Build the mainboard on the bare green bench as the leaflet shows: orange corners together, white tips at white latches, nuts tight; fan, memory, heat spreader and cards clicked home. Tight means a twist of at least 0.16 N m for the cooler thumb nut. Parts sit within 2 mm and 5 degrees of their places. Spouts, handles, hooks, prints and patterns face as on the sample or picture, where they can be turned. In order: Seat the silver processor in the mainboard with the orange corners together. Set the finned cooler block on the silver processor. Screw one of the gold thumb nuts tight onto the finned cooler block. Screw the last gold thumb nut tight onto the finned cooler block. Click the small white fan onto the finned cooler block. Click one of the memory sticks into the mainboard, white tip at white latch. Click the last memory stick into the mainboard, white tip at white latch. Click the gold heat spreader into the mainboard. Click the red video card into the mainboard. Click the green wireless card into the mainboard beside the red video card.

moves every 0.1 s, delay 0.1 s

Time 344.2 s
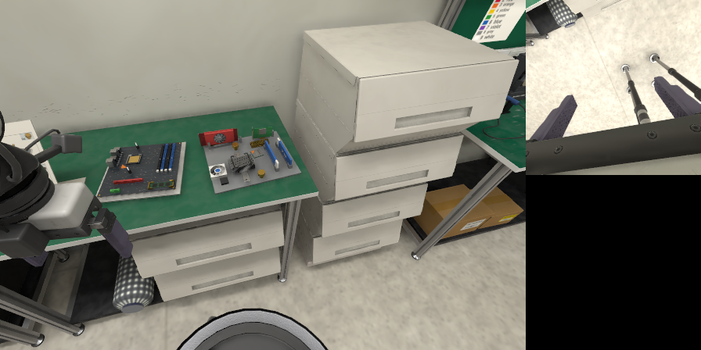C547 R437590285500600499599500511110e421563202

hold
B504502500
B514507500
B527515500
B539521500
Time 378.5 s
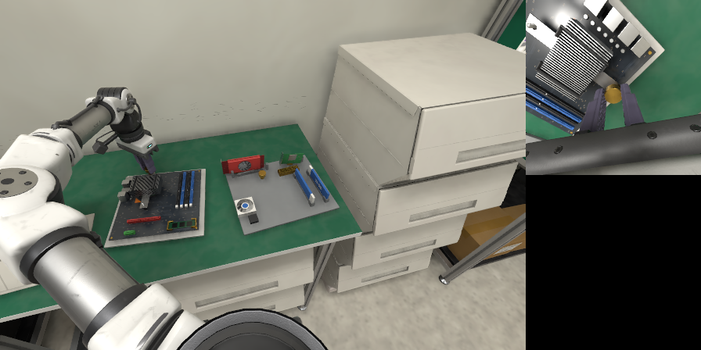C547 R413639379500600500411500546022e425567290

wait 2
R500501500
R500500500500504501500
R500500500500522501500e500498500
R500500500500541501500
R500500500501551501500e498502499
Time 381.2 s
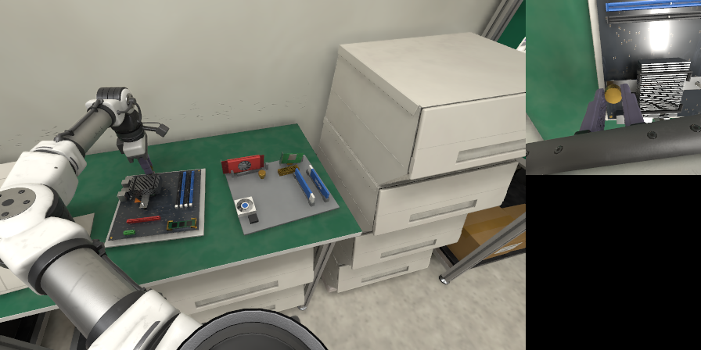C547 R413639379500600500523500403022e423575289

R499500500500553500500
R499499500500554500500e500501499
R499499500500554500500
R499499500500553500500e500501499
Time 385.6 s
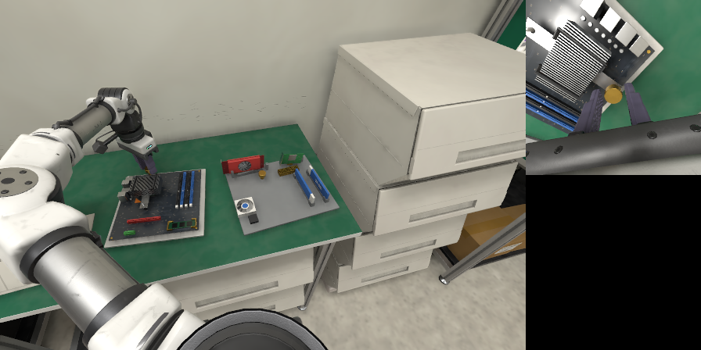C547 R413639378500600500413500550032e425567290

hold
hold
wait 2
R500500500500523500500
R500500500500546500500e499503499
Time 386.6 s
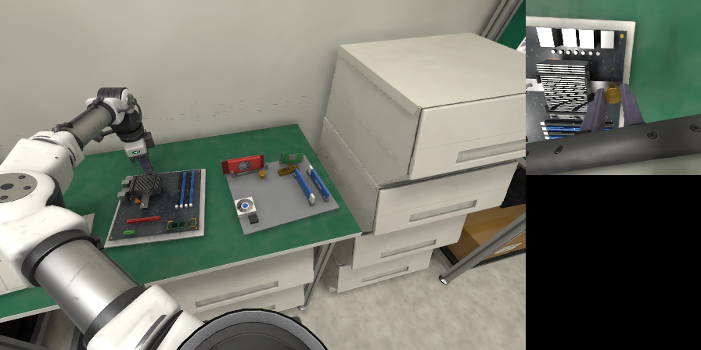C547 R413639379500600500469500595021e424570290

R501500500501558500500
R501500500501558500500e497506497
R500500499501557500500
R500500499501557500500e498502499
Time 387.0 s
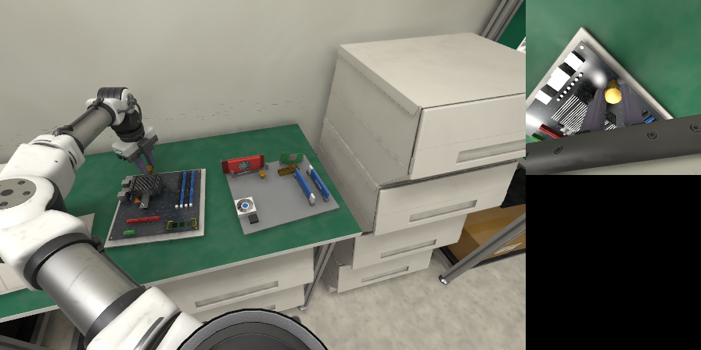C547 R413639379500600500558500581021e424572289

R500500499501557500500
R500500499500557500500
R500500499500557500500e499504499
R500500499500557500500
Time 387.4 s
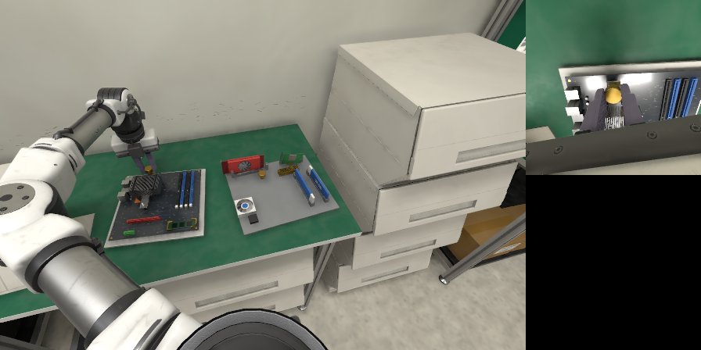C547 R413639379500600500599500512021e423574289

R500500499500557500500e499504499
R500500499500557500500
R499499499500558500500e500501501
R499499499500558500500
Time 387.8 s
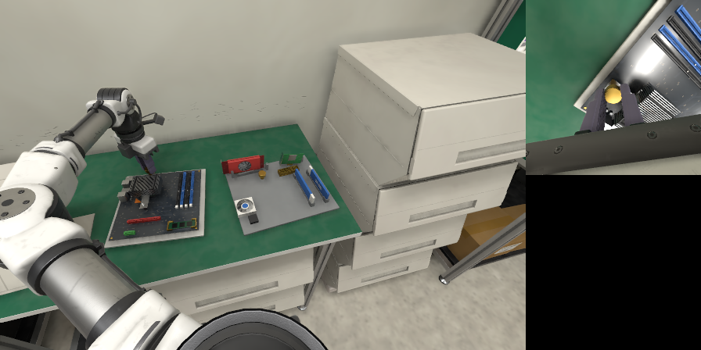C547 R414639379500600500576500434021e423575289

R499499500500557500500
R499499500500557500500e500503499
R499499500500557500500
R499499500500557500500e501498500
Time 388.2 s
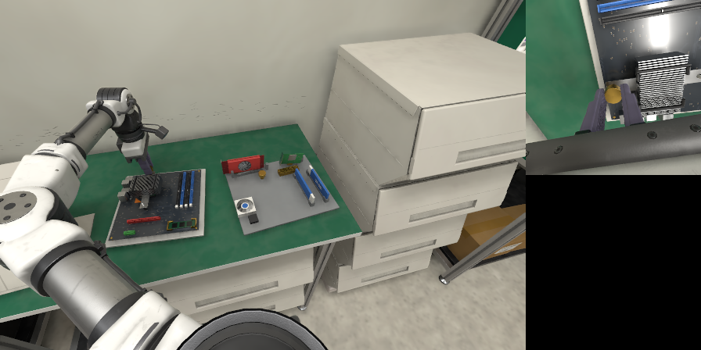C547 R414640378501600499502499400021e423578289

R499499500501557500500
R499499500501557500500
R499499500501557500500e499502500
R499499501501554500510
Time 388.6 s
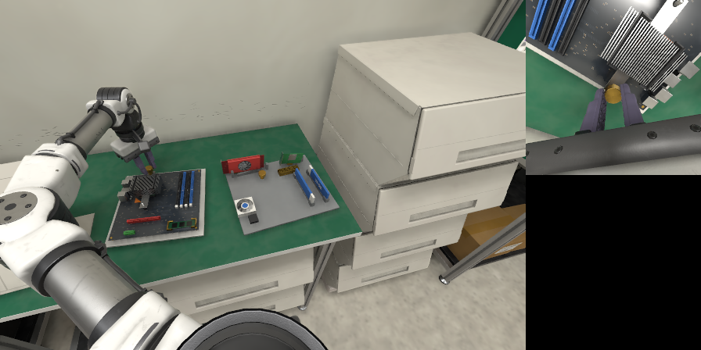C547 R413639378500600499435500424021e423577289

R499499501501534500500
R500499501501513500500
hold
hold
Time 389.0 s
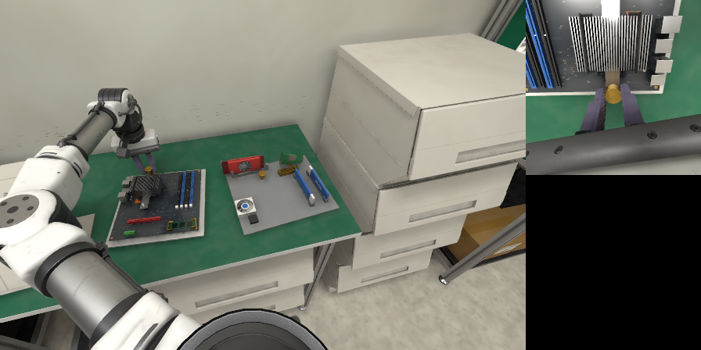C547 R413640378500600499406500466021e423578289

R500500500
R500500500500496500500
R500500500500477500500e500497499
R500500500500456500500
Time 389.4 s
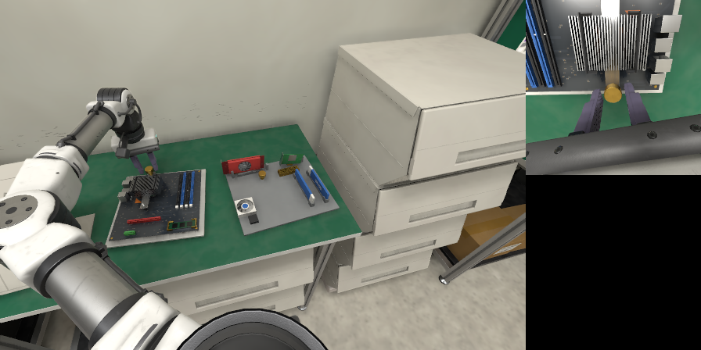C547 R413639378500600500407500464031e423578289

R500500500500445500500e500496499
R500501500500443500500
R500500500500443500500e500497500
R501500500500443499500
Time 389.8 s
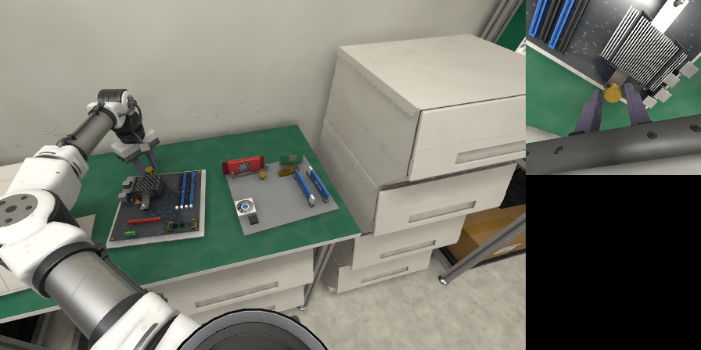C547 R413640379500600500463500407031e423578289

R500499500500443499500e500497500
R500500500500443500500
R500500500499443500500e501496500
R500500500499442500500
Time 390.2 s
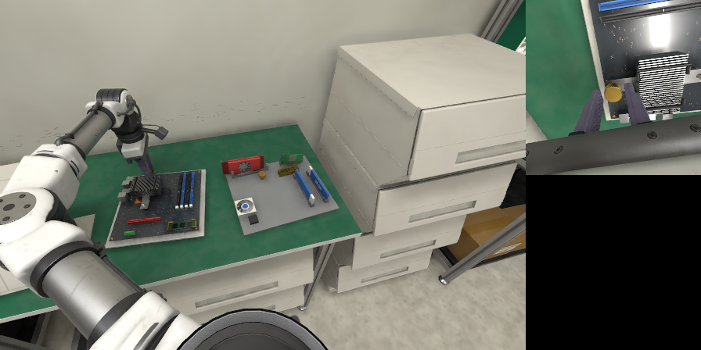C547 R413640379500600500534500406031e423577289

R500500500500442500500e501494501
R500500500500443500500
R500500500500443500500
R500499501500443499500e501494500
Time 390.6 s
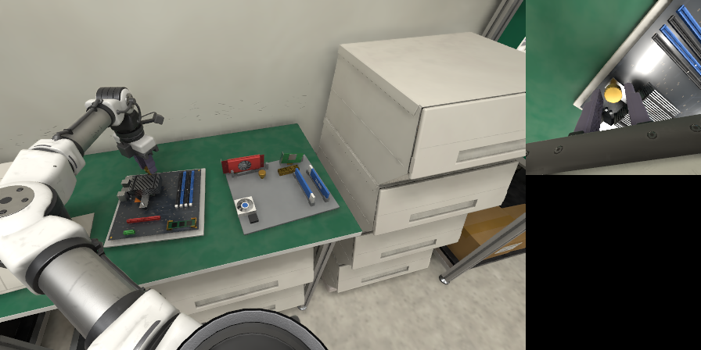C547 R413638378500600500596500472031e423574289

R500500500500443499500
R500500500500443500500
R500501500500443500500e500497500
R500500500500443500500
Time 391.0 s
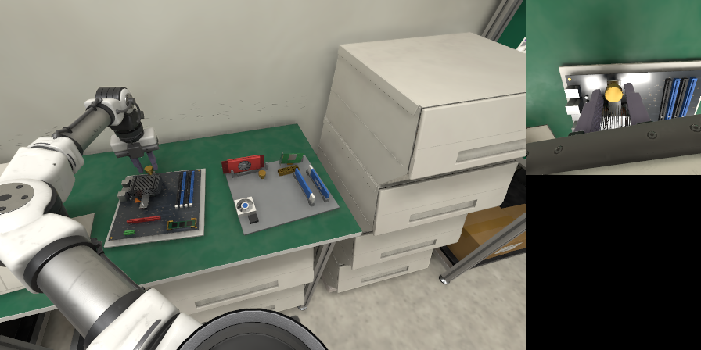C547 R413639379500600500590500543031e423573289

R500500500500443500500e501495500
R500501500500443499500
R500500500500442499500e502493501
R500499500500442500500
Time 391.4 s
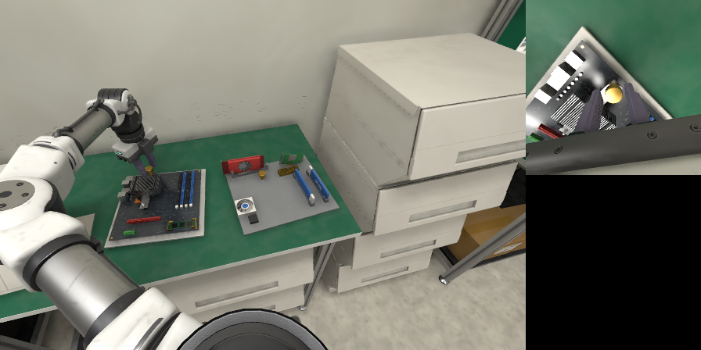C547 R413640379500600501530500596031e424571289

R500499500500443500500
R500500500500443500500e502494501
R500501499500443499500
R500500499500447500500e502493502
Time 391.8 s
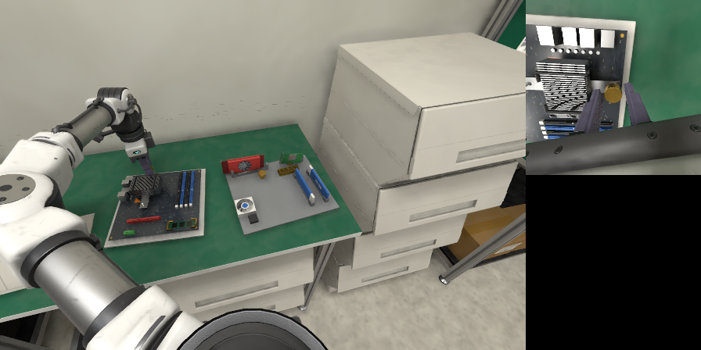C547 R413639379499600500449499586031e424569290

R500500500500466500500
R500500501500487500500
R500500500
R500500500500500500469
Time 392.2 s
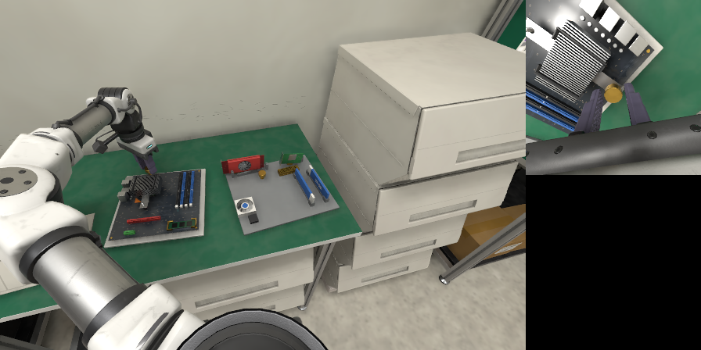C547 R413639379499600500413500550031e425567290

hold
hold
hold
hold
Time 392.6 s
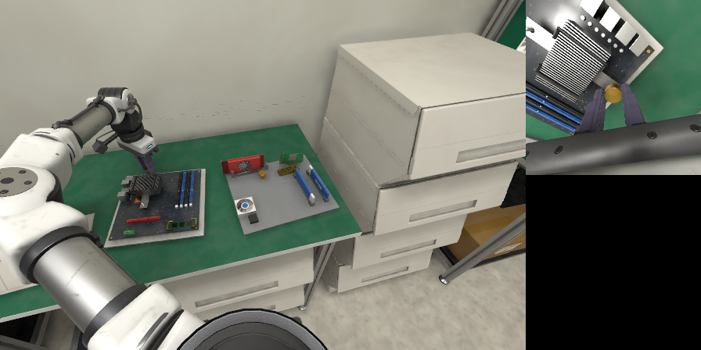C547 R413639379499600500413500550022e425567290

hold
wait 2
R500500500500523500500
R500500500500546500500e498505498
R500500500500556500500
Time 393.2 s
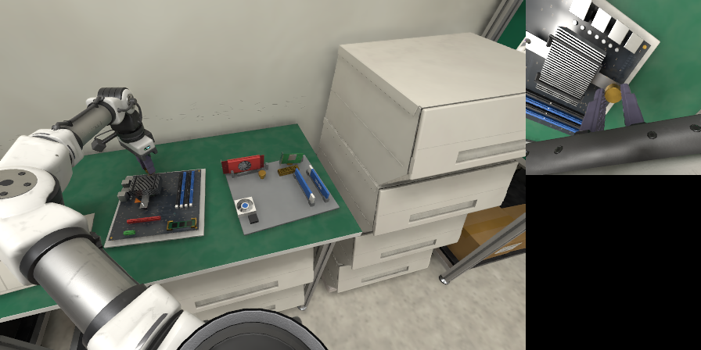C547 R413639379499600500433500575022e425568290

R500500500500557500500e499503499
R500500500500558500500
R500500500500557500500
R500500500500557500500e499504499
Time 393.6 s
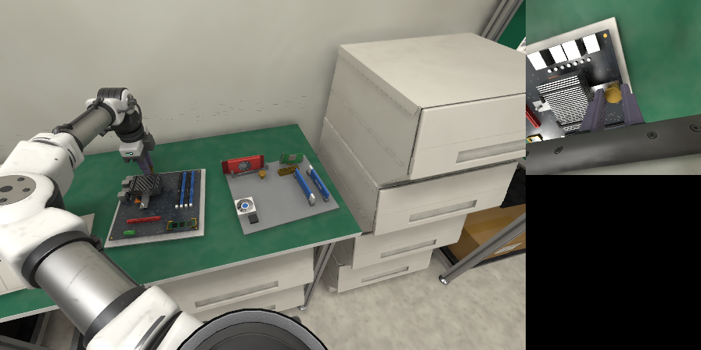C547 R413639379500600500500500600022e424570290

R500499500500557500500
R500499500501557500500
R500499500501557500500e498505498
R500499500501558500500
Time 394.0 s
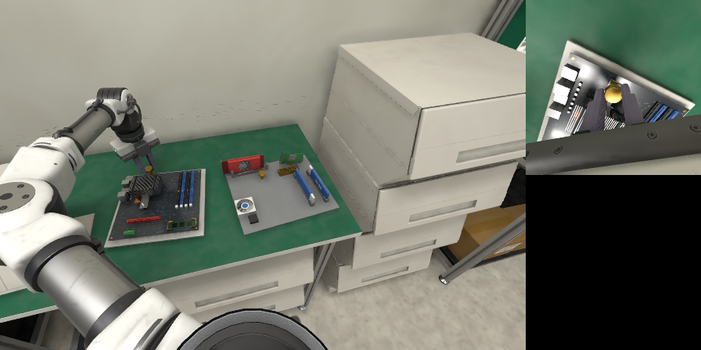C547 R413639378500600500574500568022e424572289

R500499500501558500500e499502499
R500499500501557500500
R500499500501557500500e499502500
R500499500501557500500
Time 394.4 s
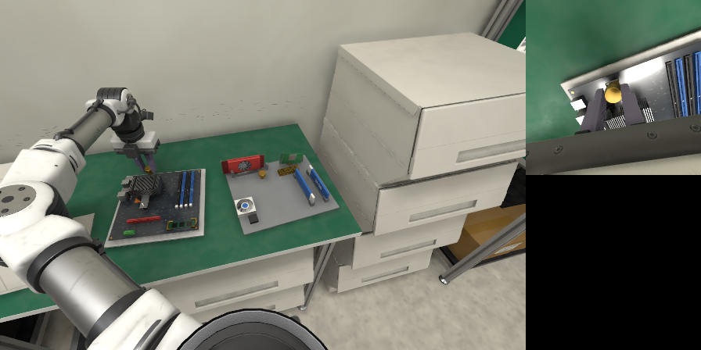C547 R413639379500600500598500480022e423574289

R500499500501557500500e499502499
R500499500501557500500
R500499500501557500500e499502499
R500499500501557500500
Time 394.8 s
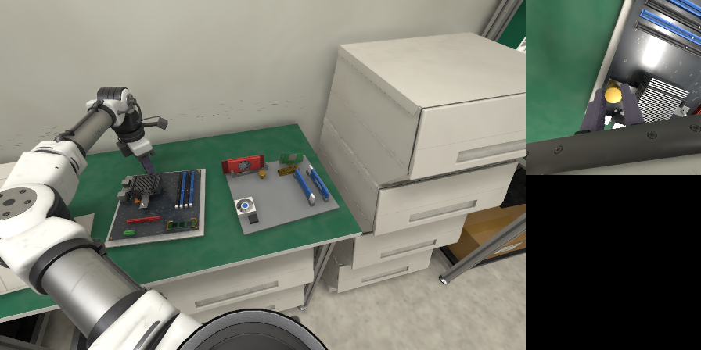C547 R413639379500600499560499420022e423575289

R500499500501558500500e499501499
R500499500501558500500
R499499500501557500500
R499499500501557500500e499501499
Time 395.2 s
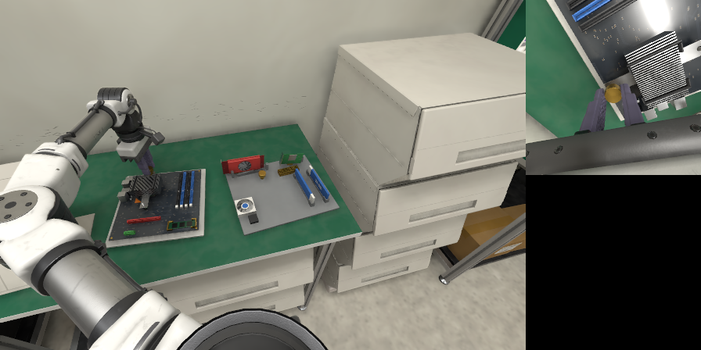C547 R413639378500600499481499402022e423576289

R499499500501557500500
R500499500500557500500
R500499500500554500510e500501500
R500499500501535500500
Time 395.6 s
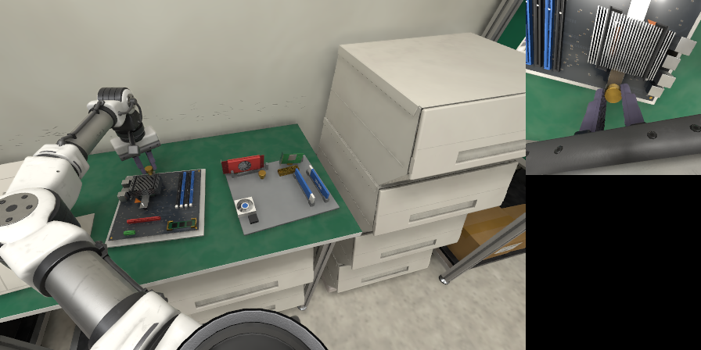C547 R413639378500600499415499447022e423578289

hold
R500500500500500500500
hold
hold
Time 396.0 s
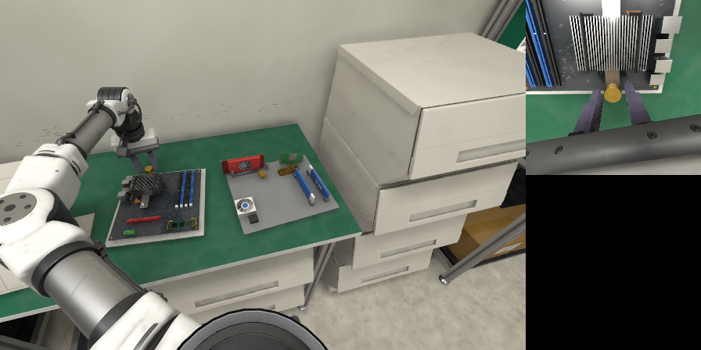C547 R413639379499600499407499463032e423577289

hold
hold
R500500500500496500500
R500500500500479500500
R500500500500460500500e500499499
